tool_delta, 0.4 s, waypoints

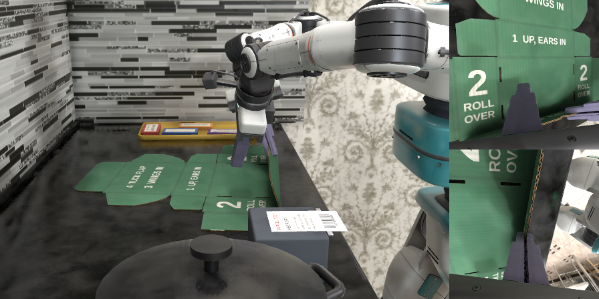R 108 363 1204, 27 88 -39, 94 -32 -7, 2. L 27 342 1074, -15 86 48, -4 -49 87, 0. Base. Camera 1291, 0 28 96, 100 0 0

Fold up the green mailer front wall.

R502529506548499481538 L500500500500500500500 B500500500
